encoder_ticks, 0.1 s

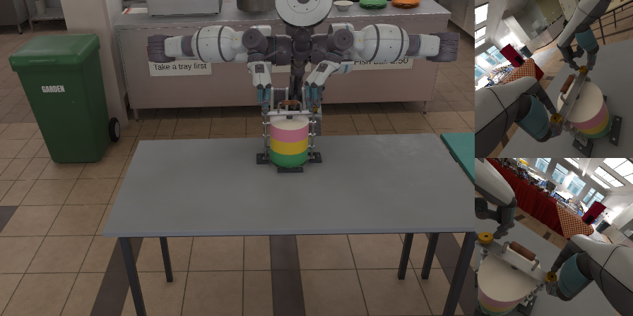R joints 149 60 -90 129 73 -81 69, 654 -177 238, 8 3 -100, 100 4 8, 12, tips 21 34 153, 24 79 155, 9 54 86. L joints 143 45 -85 123 80 -69 47, 651 12 238, 7 -3 -100, -81 59 -7, 12, tips 22 -36 153, 23 -80 155, 9 -56 80. Torso joints 283. Camera 2251 -184 1001, -85 -6 -53, -4 100 -4
3740,2732,1027,3519,2881,1127,2834,12,21,34,153,24,79,155,9,54,86,3680,2563,1081,3446,2961,1268,2582,12,22,-36,153,23,-80,155,9,-56,80,283

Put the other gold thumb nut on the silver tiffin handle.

3757,2665,1009,3522,2849,965,3063,0,22,39,152,24,73,153,9,54,83,3636,2581,1110,3393,3112,1347,2283,0,23,-46,150,25,-69,152,9,-56,79,283
